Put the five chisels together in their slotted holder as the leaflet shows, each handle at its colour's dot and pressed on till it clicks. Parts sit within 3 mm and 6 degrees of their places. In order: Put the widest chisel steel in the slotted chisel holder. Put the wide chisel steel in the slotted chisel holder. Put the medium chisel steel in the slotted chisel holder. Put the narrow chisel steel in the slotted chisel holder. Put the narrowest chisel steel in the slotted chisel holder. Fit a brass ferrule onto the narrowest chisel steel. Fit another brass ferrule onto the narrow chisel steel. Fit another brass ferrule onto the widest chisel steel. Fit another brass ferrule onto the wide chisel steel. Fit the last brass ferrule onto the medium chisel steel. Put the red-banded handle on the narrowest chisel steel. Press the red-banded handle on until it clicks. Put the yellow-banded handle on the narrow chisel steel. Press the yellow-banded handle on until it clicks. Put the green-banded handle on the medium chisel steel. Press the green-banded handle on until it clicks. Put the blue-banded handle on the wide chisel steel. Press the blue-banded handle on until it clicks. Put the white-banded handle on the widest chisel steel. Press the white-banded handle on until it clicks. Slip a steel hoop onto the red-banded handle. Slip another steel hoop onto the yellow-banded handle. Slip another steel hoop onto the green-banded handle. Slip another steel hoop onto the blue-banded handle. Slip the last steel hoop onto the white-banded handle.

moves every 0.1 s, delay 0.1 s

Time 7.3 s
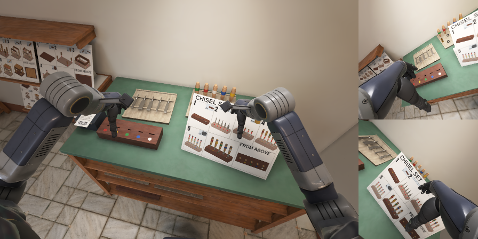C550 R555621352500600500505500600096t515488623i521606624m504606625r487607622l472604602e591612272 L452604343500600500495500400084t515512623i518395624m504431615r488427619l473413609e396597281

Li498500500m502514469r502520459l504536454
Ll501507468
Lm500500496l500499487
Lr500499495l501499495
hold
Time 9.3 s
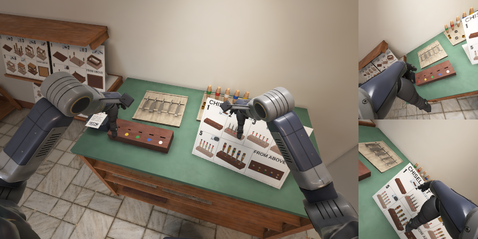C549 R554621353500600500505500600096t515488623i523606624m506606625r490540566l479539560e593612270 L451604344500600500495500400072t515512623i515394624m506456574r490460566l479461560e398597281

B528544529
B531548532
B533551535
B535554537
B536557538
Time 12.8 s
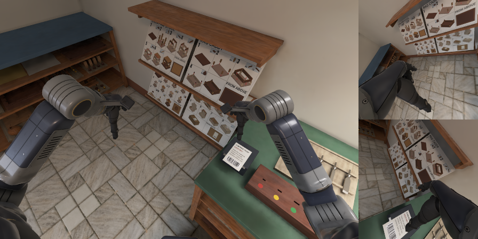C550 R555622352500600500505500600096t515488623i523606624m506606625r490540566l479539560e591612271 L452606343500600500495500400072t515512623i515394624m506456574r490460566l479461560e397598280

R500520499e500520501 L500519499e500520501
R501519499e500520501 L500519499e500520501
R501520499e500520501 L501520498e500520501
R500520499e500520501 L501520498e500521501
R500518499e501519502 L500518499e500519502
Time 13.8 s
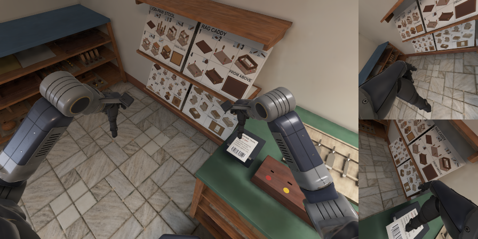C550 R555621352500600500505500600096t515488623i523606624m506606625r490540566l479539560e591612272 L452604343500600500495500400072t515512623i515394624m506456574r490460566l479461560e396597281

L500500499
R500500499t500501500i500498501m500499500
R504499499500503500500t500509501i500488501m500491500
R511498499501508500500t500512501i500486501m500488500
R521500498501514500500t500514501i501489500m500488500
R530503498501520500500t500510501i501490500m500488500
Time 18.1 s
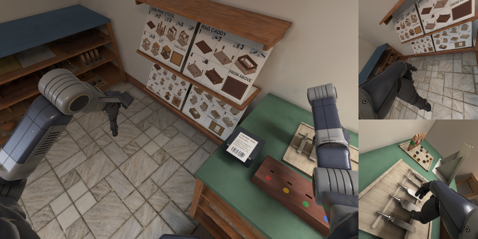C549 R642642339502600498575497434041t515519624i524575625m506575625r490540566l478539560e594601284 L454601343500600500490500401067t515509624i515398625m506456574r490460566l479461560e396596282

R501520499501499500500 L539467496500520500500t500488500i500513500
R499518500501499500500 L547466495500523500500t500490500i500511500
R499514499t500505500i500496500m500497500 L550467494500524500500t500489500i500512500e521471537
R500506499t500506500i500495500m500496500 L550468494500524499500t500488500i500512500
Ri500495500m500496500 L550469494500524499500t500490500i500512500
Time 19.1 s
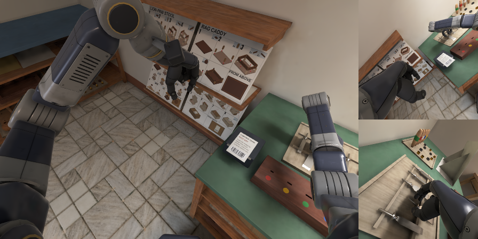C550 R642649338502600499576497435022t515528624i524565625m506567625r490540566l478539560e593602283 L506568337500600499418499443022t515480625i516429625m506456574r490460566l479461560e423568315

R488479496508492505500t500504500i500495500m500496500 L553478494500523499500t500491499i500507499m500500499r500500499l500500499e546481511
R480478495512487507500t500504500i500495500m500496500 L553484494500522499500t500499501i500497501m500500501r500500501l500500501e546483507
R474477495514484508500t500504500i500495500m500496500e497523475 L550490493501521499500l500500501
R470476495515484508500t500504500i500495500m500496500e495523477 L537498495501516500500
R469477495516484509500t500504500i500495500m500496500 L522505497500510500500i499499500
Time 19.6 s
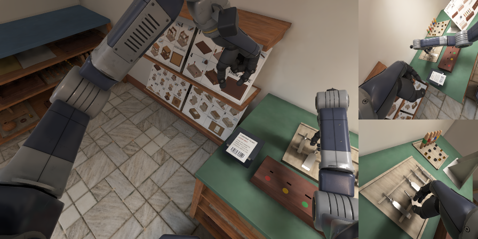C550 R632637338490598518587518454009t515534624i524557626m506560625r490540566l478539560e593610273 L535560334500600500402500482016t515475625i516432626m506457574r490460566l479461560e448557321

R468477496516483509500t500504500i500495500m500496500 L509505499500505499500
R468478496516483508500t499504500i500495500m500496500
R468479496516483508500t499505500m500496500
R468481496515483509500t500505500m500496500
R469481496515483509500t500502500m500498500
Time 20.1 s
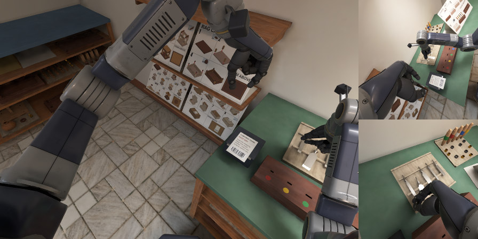C550 R614625337466586539591540492000t515541625i524551626m506554625r490540566l478539560e588619262 L539561334500600500401500489017t515476625i515432625m506456575r490460566l479461560e454557321

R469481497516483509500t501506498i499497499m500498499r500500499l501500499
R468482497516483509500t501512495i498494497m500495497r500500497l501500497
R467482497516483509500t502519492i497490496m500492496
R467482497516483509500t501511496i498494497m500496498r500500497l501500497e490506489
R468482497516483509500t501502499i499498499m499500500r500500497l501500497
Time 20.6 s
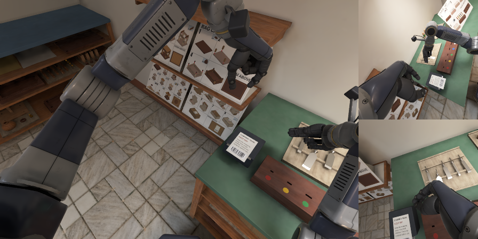C550 R596614336439565546579550534000t515545623i524550626m507552624r490540563l479539557e580624256 L539561334500600500401500488017t515476625i515432625m506456575r490460566l479461560e454558321

R468482498516483509500m499500500r500500497
R467483498516483509500t501502499i500498499r500501498l500501498
R467483498515483509500
R467483499516484509500r500502499
R466483499516484509500r500501500
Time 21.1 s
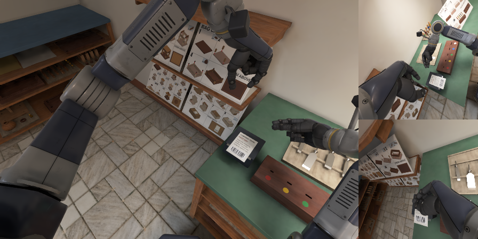C550 R577604335417540539554545571000t515543624i524551625m506552625r490540560l479540554e574627252 L539561334500600500401500488017t515476625i515432625m506456575r490460566l479461560e454558321

R466484498516483509500l500500501
R466484499516483509500
R466484499516483509500
R465484499516483509500
R465485499515483509500
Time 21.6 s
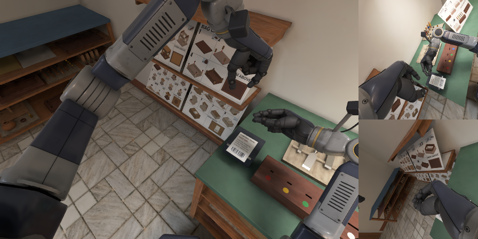C550 R558594335403515518521526594000t515543624i524551625m506552625r490541560l478540555e568629250 L539561334500600500401500488017t515476625i515432625m506456575r490460566l479461560e454558321

R465486499515484508500
R467488500514486508500
R474492500511489506500
R482496499508492504500
R491498499
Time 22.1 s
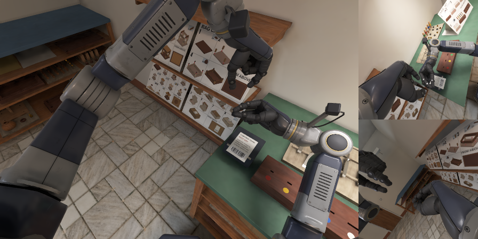C550 R542588334400501493493502600000t515543624i524551625m506552625r490541560l478540555e566629251 L539561334500600500401500488017t515476625i515432625m506456575r490460566l479461560e454558321

hold
hold
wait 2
L498499498
hold
R499499498 L498499498
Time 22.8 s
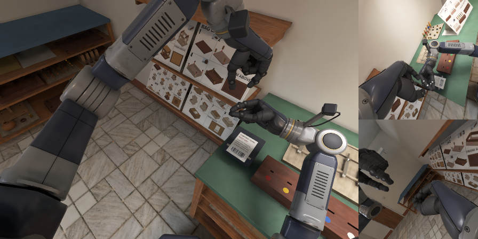C550 R541587334400500491491500600000t515543624i524551625m506552625r490541560l478540555e566629252 L539561334500600500401500488017t515476625i515432625m506456575r490460566l479461560e454558321

hold
hold
hold
R506502499497503498500t501501500i499500500m501502500r500500501
R515505498494508496500t500491501i501509501m501510501r500500502l500500502
R524510497491513494500t500479501i501519501m500513500r500501503l500499504
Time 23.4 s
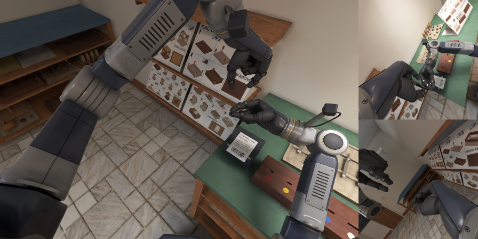C550 R542588334400501493493502600000t515543624i524551625m506553625r490541560l478540555e566629251 L539561334500600500401500488017t515476625i515432625m506456575r490460566l479461560e454558321

R529515496488516492500t500477501i500520500m500519501r500501503
R532518496487517492500t500484500i499515499m500514500r500500502l501499503
R532519496486518492500
R532519497486519491500r500499501
R531518497486519491500
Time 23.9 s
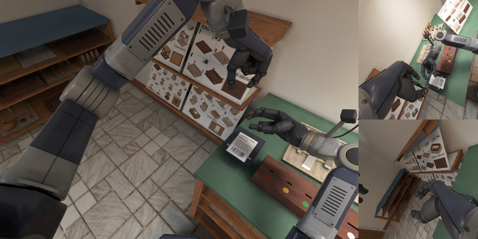C549 R558597334404516521525523594039t515520625i524574625m506574625r490542564l479539560e563630247 L539561334500600500401500488017t515476625i515432625m506456575r490460566l479461560e454558321

R530518497486519492500r500499501
R529518497486519492500r500499501
R528517497486519492500
R528517498486519492500
R527517498486519492500e507499500
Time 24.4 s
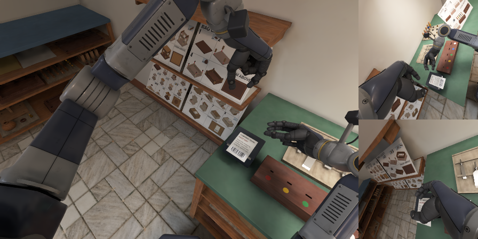C549 R576608333421539547560540569041t515519625i524575625m506575625r490540566l479539560e562630246 L539561334500600500401500488017t515476625i515432625m506456575r490460566l479461560e454558321

R526516498486518492500
R527516498486519492500
R526516499486519492500
R526516499486519492500
R526516499486519493500
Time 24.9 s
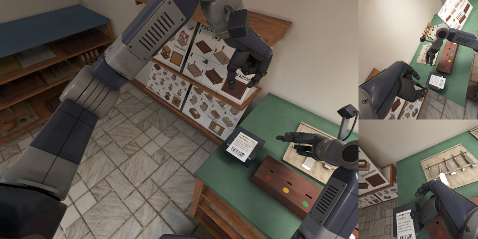C549 R593619333447563557585543531041t515519625i524575625m506575625r490540566l479539560e566630247 L539561334500600500401500488017t515476625i515432625m506456575r490460566l479461560e454558321

R526516499485519493500
R525515499485519493500
R525514499486519493500
R525514499486519493500
R525514499485519493500
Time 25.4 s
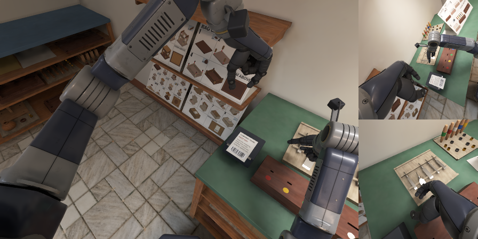C550 R608628333476583551593534488041t515519625i524575625m506575625r490540566l479539560e572627254 L539561334500600500401500488017t515476625i515432625m506456575r490460566l479461560e454558321

R525514500485519493500
R525513500485519493500
R525513499485519493500
R525512499486518494500
R523510498487517494500e515483523
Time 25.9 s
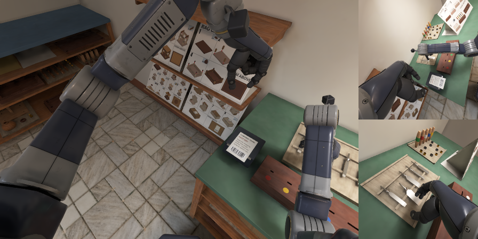C550 R624637332503596529584513447041t515519625i524575625m506575625r490540566l479539560e580622265 L539561334500600500401500488017t515476625i515432625m506456575r490460566l479461560e454558321

R518506497489513495500
R511503498493509497500
R505501499
R501499499499501499500
hold
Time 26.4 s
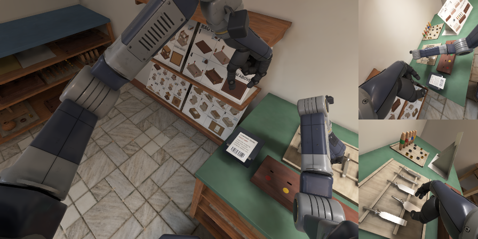C550 R633641330513599510571498430041t515519625i524575625m506575625r490540566l479539560e585616273 L539561334500600500401500488017t515476625i515432625m506456575r490460566l479461560e453558321

hold
R498507499
R497514498500501500500
R498518498
R498519499501501500500
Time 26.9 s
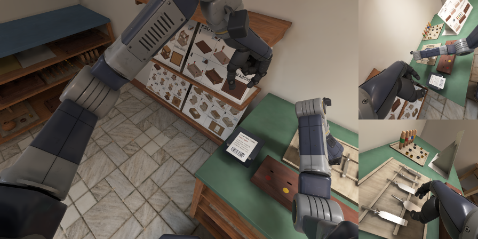C550 R633644330514599509571497429041t515519625i524575625m506575625r490540566l479539560e584616273 L539561334500600500401500488017t515476625i515432625m506456575r490460566l479461560e453558321

R498517499
R499513499
hold
R499501499
hold
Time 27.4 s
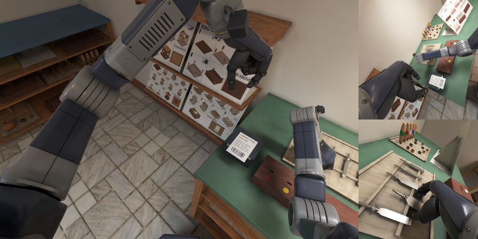C550 R633652330514599510570497429041t515519625i524575625m506575625r490540566l479539560e582618271 L539561334500600500401500488017t515476625i515432625m506456575r490460566l479461560e453558321

hold
L503499499
Rt500505500i500496500m500496500 L505499498500499500500
Rm500495500 L504500498
Rt500505500i500496500
Rt500505500i500496500m500495500
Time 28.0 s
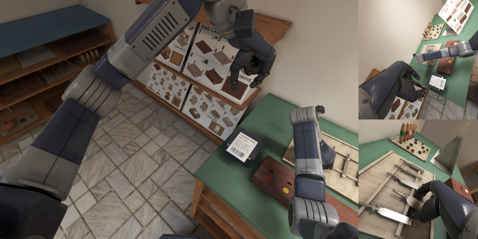C550 R633652330514599510570497429035t515522625i524572625m506572625r490540566l479539560e582618271 L540561334500600500401500488017t515476625i515432625m506456575r490460566l479461560e455557321

Rt500505500i500496500m500495500
Rt500503499i500499500m500499500
Rt501509498i499496499m500496499r500500498l500500498
Rt501514497i499494499m499494498r500500497l500500497
Rt501513497l501500497
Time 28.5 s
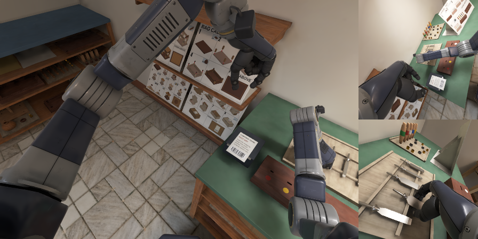C550 R633652330514599510570497429026t515527624i524567625m507567625r490540565l479539559e582618271 L541561334500600500401500488017t515476625i515432625m506456575r490460566l479461560e455557321

Rr500500497l501501497
R499498499i499494498m500494498r500500497
R499490499l500500498
R499481499500499500500r500500497l500500498
R495478499504495502500
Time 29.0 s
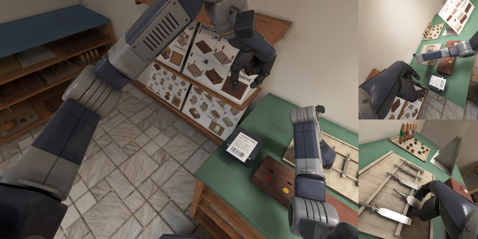C550 R633651330514599510570497429024t515528624i523567625m506567625r491540561l479540555e582618271 L540561334500600500401500488017t515476625i515432625m506456575r490460566l479461560e455557321

R490478498508491504500t500512497r500501497l500501498
R484478497511486506500t500514496i500493499m500493498l500501498
R478476497513483507500t501516495i500492498m500492497e495511480
R474476498514482507500t501517495i499491498m500491497r499501499l500501499
R473477498515482507500t502519494i499490497m499490496l500501499
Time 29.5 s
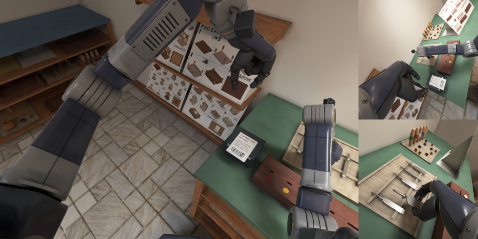C550 R626639330502596527582514445023t515528624i524567625m506567625r491541557l479541552e580622264 L540561334500600500401500488017t515476625i515432625m506456575r490460566l479461560e455557321

R473478498515481507500r499501499
R473479498515481507500
R473480499515482508500
R472480499515482508500m500490497r500502500
R472480499515481507500
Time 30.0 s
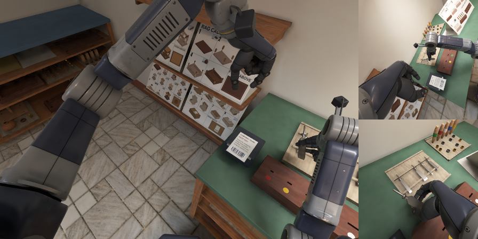C550 R610627331476584549592536484023t515529624i524566625m506566625r490542556l478542551e574626256 L541561334500600500401500488017t515476625i515432625m506456575r490460566l479461560e455557321

R472481499515481507500
R472481499515482508500
R472481500515482508500
R471482500514481508500
R471482500515481507500
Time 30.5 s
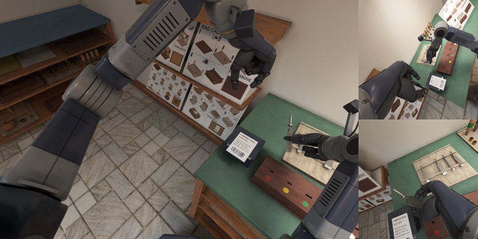C549 R594616331446563557584547528023t515528624i524566625m506566625r490543556l478542551e568629250 L541561334500600500401500488017t515476625i515432625m506456575r490460566l479461560e455557321

R472482501515482507500
R471482501515482508500
R470483501515481508500
R470483501515481508500
R470482502515481508500
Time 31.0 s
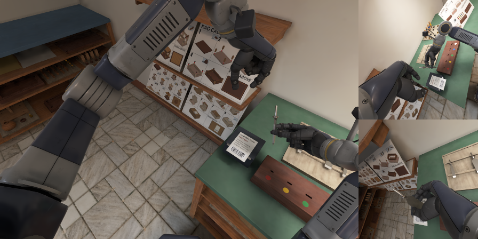C549 R577606332420538547560543567023t515528624i524566625m506566625r490543556l478542551e565630248 L541561334500600500401500488017t515476625i515432625m506456575r490460566l479461560e455557321

R470483502515481508500
R470483502515482507500
R469483502515482507500
R468483503515482508500
R468484503514482508500e506498504
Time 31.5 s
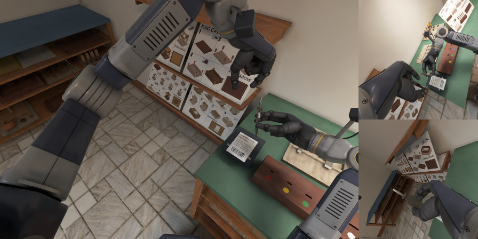C550 R560596333404516523526526593023t515528624i524566625m506566625r490543556l478542551e564630248 L541561334500600500401500488017t515476625i515432625m506456575r490460566l479461560e455557321

R469486502514482507500
R471487502513483507500
R476491502510487505500
R483495501507492503500
R491497499504496502500
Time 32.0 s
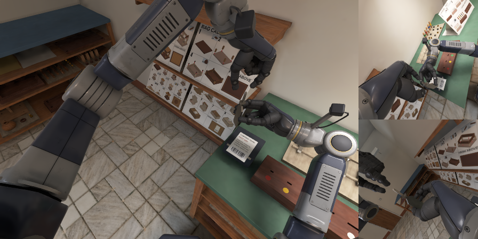C550 R544588334400501493493504600023t515528624i524566625m506566625r490543556l478542551e567629252 L541561334500600500401500488017t515476625i515432625m506456575r490460566l479461560e455557321

hold
hold
hold
B500499499
B498495493
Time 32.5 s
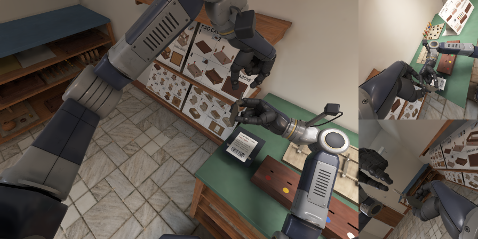C550 R542588334401500490490500599023t515528624i524566625m506566625r490543556l478542551e567629252 L541561334500600500401500488017t515476625i515432625m506456575r490460566l479461560e455557321

B495488480
B491480466
B487472453
B483465443
L503499497 B481461435
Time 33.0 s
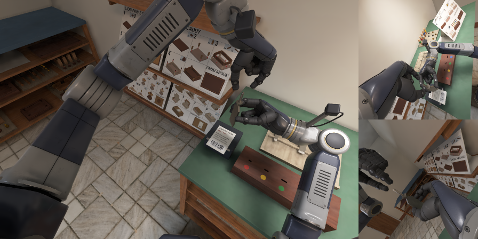C550 R543588333401500490490500599023t515528624i524566625m506566625r490543556l478542551e565629254 L541561333500600500401500488017t515476625i515432625m506456575r490460566l479461560e452557320

B479459430
B478458427
B479458428
B481460433
B483464440
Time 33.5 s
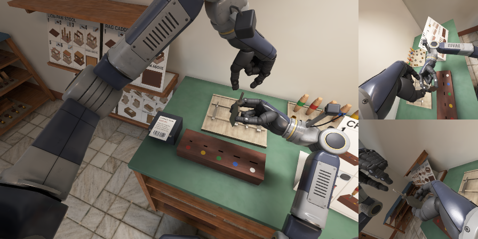C550 R542588334401500490490500599023t515528624i524566625m506566625r490543556l478542551e563629255 L540561333500600500401500488017t515476625i515432625m506456575r490460566l479461560e450557320

Rt503518495i498490497 B485470449
B489477460
R495499499 B493485474
B497493488
hold
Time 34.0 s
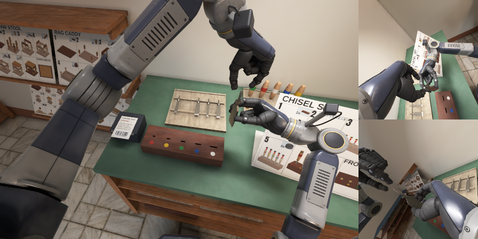C549 R541588334401500490490500599023t516528624i523566625m506566625r490543556l478542551e565629254 L540561334500600500401500488017t515476625i515431625m506456575r490460566l479461560e453557321

hold
hold
hold
hold
hold
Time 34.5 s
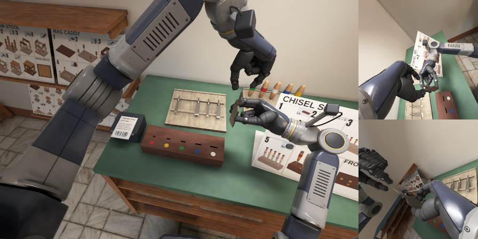C550 R542588334401500490490500599023t516528624i523566625m506566625r490543556l478542551e567629252 L541561334500600500401500488017t515476625i515432625m506456575r490460566l479461560e455557321

Rt501519494
hold
hold
L500507499
L500515499499501500500
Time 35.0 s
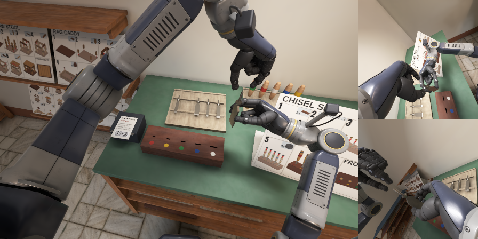C550 R542588334401500490490500599023t515528624i523566625m506566625r490543556l478542551e567629252 L541562334500600500401500488017t515476625i515431625m506456575r490460566l479461560e455557321

L499522500
L499527500499501499500t500494500i500505500
L499529499t500493500
L499527499499500500500t500494500i500506500
L499521499t500494500i501506500
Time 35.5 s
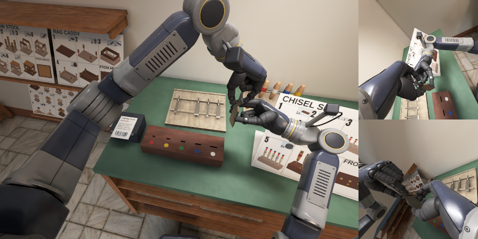C550 R542588334401500490490500599023t515528624i523566625m506566625r490543556l478542551e567629252 L541575334500600498401500489009t515470625i515436626m506457575r490460566l479461560e453567320

L499514498t500495500i501506500
L499507498t500494500i501506500
Lt500494500i501506500
Lt500494500i501506500
Lt500494499i501506499
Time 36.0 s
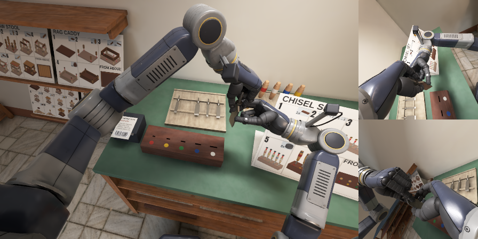C550 R542588334401500490490500599023t515528624i523566625m506566625r490543556l478542551e567629252 L541581334500600497401500489000t515462625i516444626m506456575r490460566l479461560e452572319

Lt500495498m500500499l500500499
Lt501491496i501508496m500500497r500500498l500500498
Lt501487495i502512495r500500497l501500497
Lm500500497r500500497
L499499499m500500497r500500497l501499497
Lm500500497r500500497
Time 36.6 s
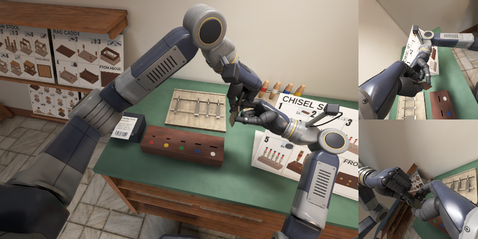C550 R542588334401500490490500599023t515528624i523566625m506566625r490543556l478542551e567629252 L541581334500600497401500489000t515461624i517446625m506456572r490460563l479461557e452572319

Rt500514496i500493498m500493497 Lm500500497r500500497l500500498
Rt500505499i500498499m500497499 Lm500500497r500500497l500500498
R499500499500499500500t500499500i500501500m500501500
Rt500498500i499502500m500502500 Lm500500497r500499497l500499498
R501499499t500497500i500503500m500503500
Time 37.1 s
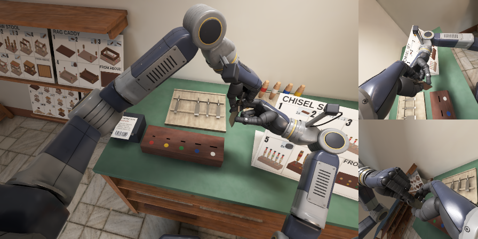C550 R542588334401500489489500599025t515526624i523567625m506566625r490543556l478542551e567629253 L541581334500600497401500489000t516461624i517446626m506456567r490460559l479460554e452572319

R510499500t500496500i500504500m500504500 Lt501489496m500500497l500499498
R520499501500501499500t500496500i500504500m500504500r500499502l500499501 L498498499
R526497501498504496500i500502501r500498506l500499503 L495494499500499500500m500499498r500499499l500499499e495495501
R530495500495507493500r500499503l500499503 L491492499501496500500
R538493499492512489500i501500500r500497504l501499505 L489501500501489500500
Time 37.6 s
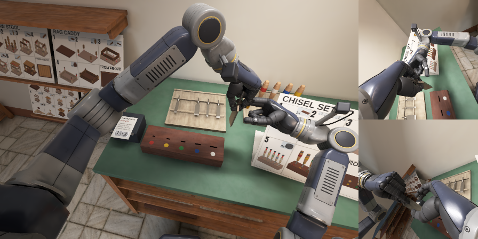C550 R550588334400502491491502600035t515522624i523572625m506572625r490542559l478541552e570628255 L540580334500600497401500488000t515460624i518446626m506456563r490459557l478458551e451571319

R544492498490515486500r500499505 L490514502500483500500t502489496r499498499
R547491498490516486500l500500503 L493524504500479500500
R548491499490517486500i500501500r500500502l500500502 L495529506500476500500
R547492500489518487500r500500501 L496531506501475500500
R546492500489518487500r500500501 L497531505501475501500e497513496
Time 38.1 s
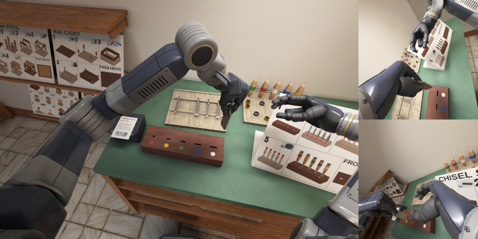C550 R575585335405526516521518596036t515521624i524572625m506572625r490540565l478540558e583622259 L536589336501600498410500457000t515460624i518446626m506455563r490457556l478458551e445577318

R546491500488518488500l500499501e532481504 L498531504501475501500e500511496
R545492500488518488500 L498531504501475500500e504513496
R545493500488518488500 L498531504501475500500e507514495
R544492500488518489500l501500500 L498531504500475501500e510513495
R543492501488518489500 L498530504500476501500e512512495
